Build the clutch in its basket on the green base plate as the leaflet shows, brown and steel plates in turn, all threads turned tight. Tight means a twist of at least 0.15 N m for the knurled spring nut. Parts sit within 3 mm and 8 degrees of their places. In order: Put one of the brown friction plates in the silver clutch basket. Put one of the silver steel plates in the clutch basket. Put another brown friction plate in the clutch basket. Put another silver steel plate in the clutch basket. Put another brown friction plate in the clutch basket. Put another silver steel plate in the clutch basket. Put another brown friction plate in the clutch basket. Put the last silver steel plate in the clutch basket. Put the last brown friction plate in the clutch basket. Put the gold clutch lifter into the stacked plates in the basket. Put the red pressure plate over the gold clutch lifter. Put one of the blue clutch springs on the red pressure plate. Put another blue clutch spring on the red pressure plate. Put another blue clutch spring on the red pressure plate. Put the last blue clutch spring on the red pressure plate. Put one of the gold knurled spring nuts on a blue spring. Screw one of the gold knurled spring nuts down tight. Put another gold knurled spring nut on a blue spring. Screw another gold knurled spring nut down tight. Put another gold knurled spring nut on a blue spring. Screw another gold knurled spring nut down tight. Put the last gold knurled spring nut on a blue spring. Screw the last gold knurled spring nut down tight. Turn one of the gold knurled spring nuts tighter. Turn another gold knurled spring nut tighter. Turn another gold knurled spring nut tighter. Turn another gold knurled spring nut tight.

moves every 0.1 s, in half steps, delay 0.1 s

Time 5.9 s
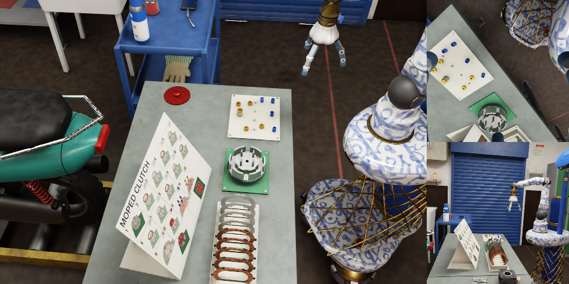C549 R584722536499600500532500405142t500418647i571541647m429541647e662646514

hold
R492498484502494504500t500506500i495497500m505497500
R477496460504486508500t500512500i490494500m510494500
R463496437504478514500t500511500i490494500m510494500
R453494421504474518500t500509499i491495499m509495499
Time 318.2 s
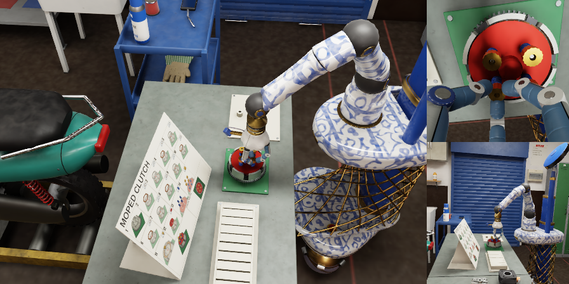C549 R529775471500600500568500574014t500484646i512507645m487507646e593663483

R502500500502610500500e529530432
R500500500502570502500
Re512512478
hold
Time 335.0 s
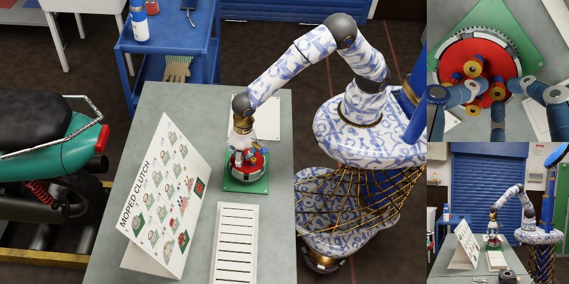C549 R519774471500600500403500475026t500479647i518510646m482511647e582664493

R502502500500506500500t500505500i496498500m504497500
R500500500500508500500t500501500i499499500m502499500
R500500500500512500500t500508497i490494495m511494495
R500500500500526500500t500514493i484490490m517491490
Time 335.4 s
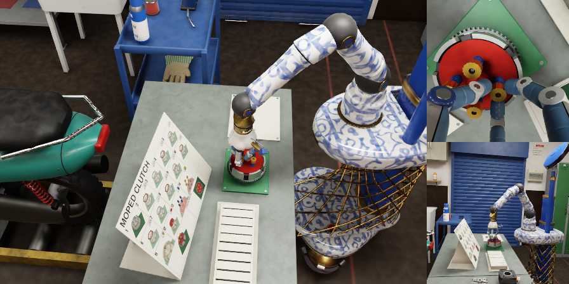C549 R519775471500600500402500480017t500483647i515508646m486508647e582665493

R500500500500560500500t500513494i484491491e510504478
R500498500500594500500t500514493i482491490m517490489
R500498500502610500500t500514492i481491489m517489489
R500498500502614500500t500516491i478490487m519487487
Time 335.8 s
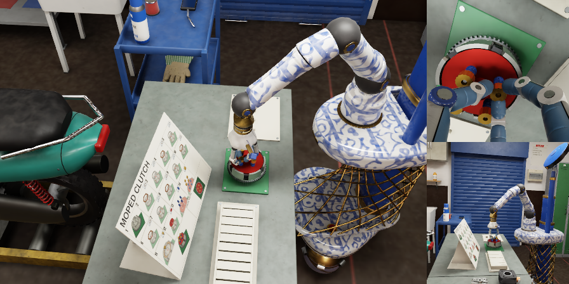C549 R519775471500600499405501530014t500485646i514506646m488508646e583665489

R500498500502616502500t500518489i476490484m521486484
R500498500500616502500t500519489i475490483m522484483
R500498502500614502500
R500498502502614500500i475490484
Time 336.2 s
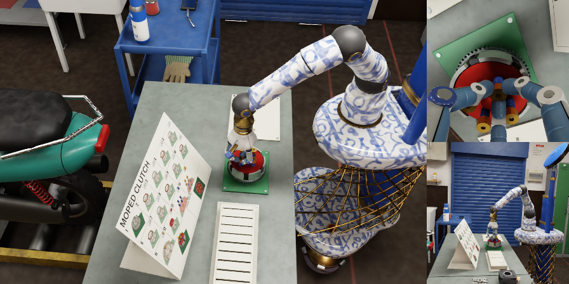C549 R519775471500600500450500587013t500486645i513506645m488508646e586667483

R500498502502614500500
R500498502500614500500i474492483m522483483
R500498502500614500500
R500498502502612500500
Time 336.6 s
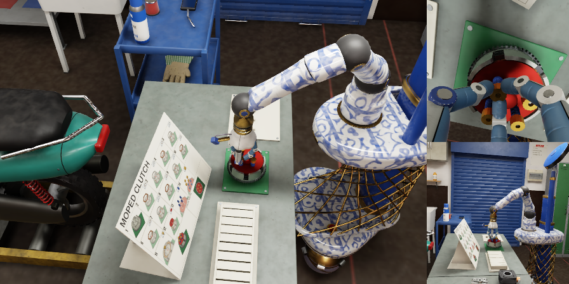C549 R519775471500600499530501595013t500486645i514505645m489509646e588670477

R500498502502594500500i473494484m521482483
R500498500502576502500e512516472
R500498502502566502500i473495484m520480483
R500498502500564500500
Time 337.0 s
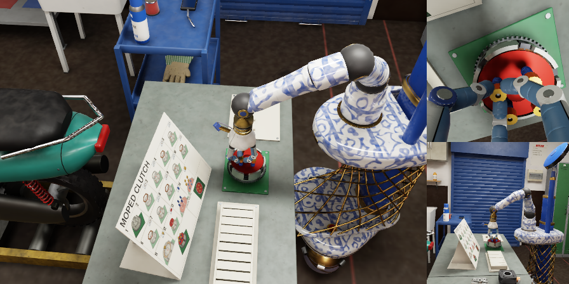C549 R519775471500600500588500548013t500486645i514504645m489510646e590673471

R500498502500564500500i472496484m520479483
R500498500500558500500
R500498500500538500500i472497484m519478483
hold
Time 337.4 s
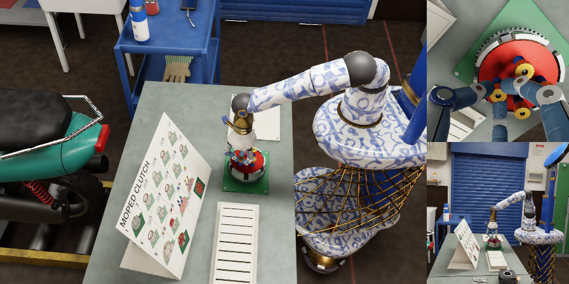C549 R519775471500600500599500511012t500487645i514504645m489510646e591676467

Ri471498484m519477483
hold
hold
hold
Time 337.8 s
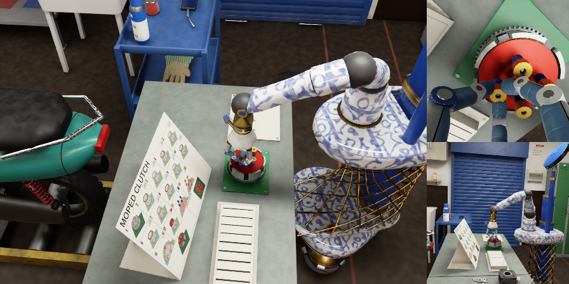C549 R519775471500600499600500505012t500487645i513505645m488509646e591676467

Rt501517490i471499484m519477482
R500496498
hold
hold
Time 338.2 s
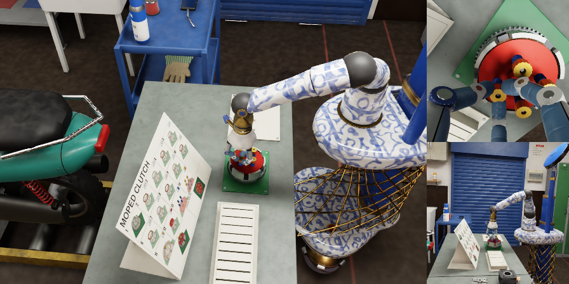C549 R519775471500600500600500505013t500487645i513506645m488509646e591676467

Rt501513493i478495488m518484487
R500494498t500505498i492499497m505493497
R500492498t500499500i500501500m499500500
R502488500500496500500t500499500i500501500
R512478498500474500500t500498499i500502499m498500499
R522470498500448500500t500498499i501501499m498501499
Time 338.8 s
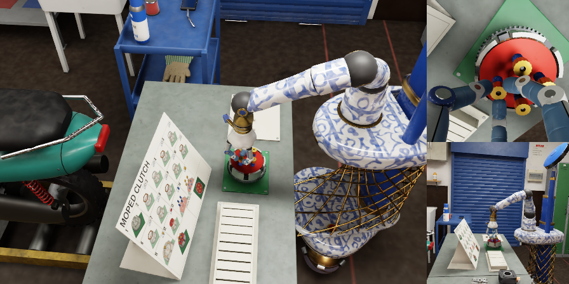C549 R519774471500600500600500506017t500485646i516506647m486510647e592675467

R524478498500420500500t500497500i502502500m497502500
R518492500500402500500t500497501i503502501m497501501
R516502500500394498500t500497501i502503501m497500501
R516502500500392498500
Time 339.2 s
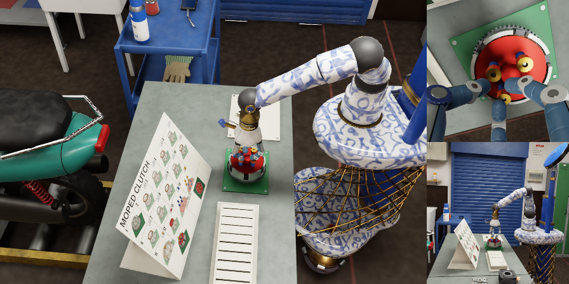C549 R524770471500600500577500564023t500481646i517508646m483511646e595669473

R518500498500390500500t500498501i501502500e502478528
R518500498498392500500i501501500e502480526
R516500498498392500500
R514500500500392500500
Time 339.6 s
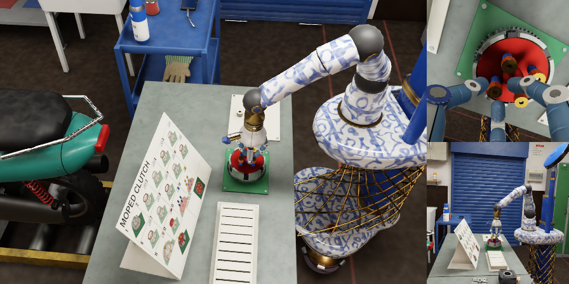C549 R527770470500600500508500600026t500479647i518511646m482511647e595664479

R510502500500392500500
R506506500500392498500
R502508500500392498500
R500508500500390500500
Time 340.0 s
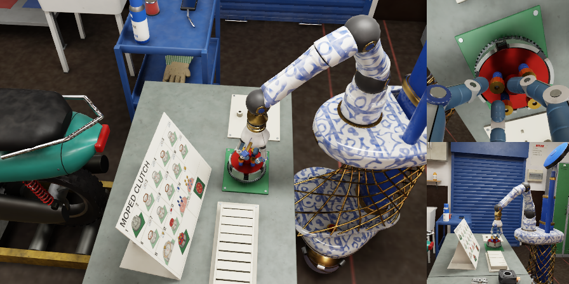C549 R529771470500600500434500575026t500479647i518511646m482511647e594661485

R500508500498392500500
R502508500498396498500
R502508500500410498500
R500506500500430500500
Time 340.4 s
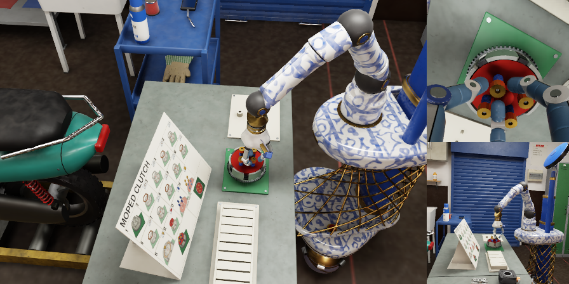C549 R530773470500600500400500507026t500479647i518511646m482511647e590660491

R500504500500460500500
R500502500500486500500
R500500500
hold
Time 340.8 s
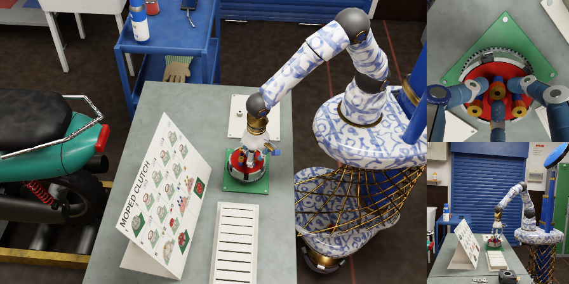C549 R529774470500600500402500482026t500479647i518511646m482511647e589660492

Rt500503500i498499500m502498500
R500502500500502500500t500505500i496498500m504497500
R500504500500504500500t500506500m505497500
R500504500500506500500i496497500m504498500
R500502500500508500500t500504498i496497498m505497497
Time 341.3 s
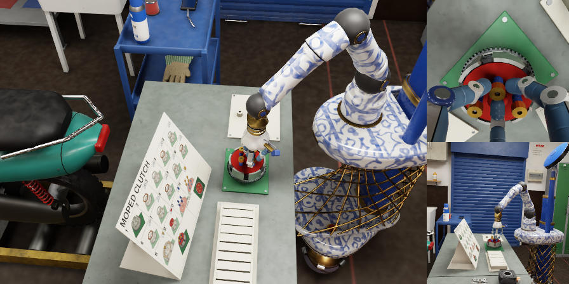C549 R530775470500600500401500484019t500483647i515509646m485508647e589660492

R500500500500514500500t500510494i488493493m513492492
R500500500500526500500t500513492i484491490m517490489
R500500500500556500500t500513493
R500498500500586500500t500513494i484492491m516489490
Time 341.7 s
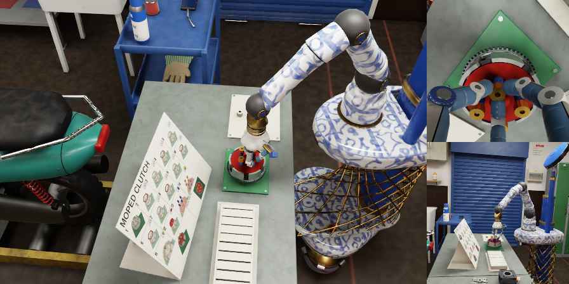C549 R529775470500600500400500492014t500485646i513507646m487508646e589661491

R500498500500602500500t500514493i483491489m517488489
R500498500500604502500t500516491i480490487m519486486e518506470
R500498500500604502500t500518490i478488485m521484484
R500498500500606500500t500519489i477488484m522484483
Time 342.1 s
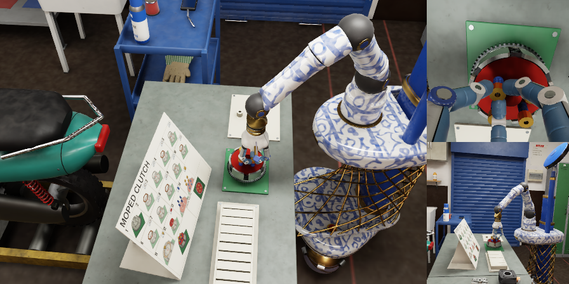C549 R529775470500600500420500560013t500485646i513507645m488508645e591662487

R500498500500606500500m521483484
R500498498502600500500
R500498498502576500500
R500498498500552502500i475490484m519481484
